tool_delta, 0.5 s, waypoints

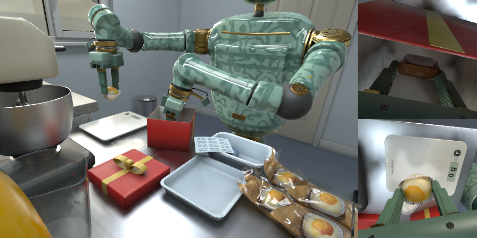R -227 176 702, 0 100 0, 35 0 94, 48. L -27 290 631, -27 96 4, -19 -1 -98, 63. Camera 327, 1 37 93, 100 -3 0

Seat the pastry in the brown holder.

R500500500500500501498 L498500494500500500513
